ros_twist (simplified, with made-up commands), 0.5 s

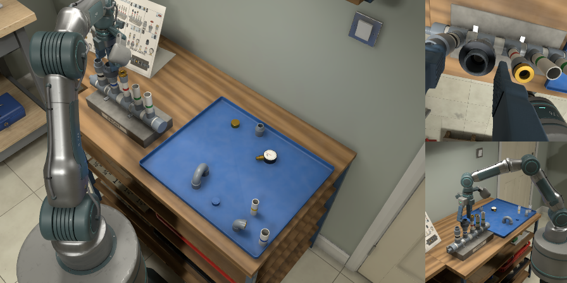R 498 375 240, 0 0 -100, -9 -100 0, 65. Base. Camera -138 -607 1209, 48 40 -78, 65 -76 1

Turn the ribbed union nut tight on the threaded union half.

twist: {linear: {x: 0.027, y: 0.005, z: -0.015}, angular: {x: 0.00, y: 0.00, z: 0.90}}
gripper: {position: 0.065}
cmd_vel: {linear: {x: 0.000, y: 0.000}, angular: {z: 0.000}}
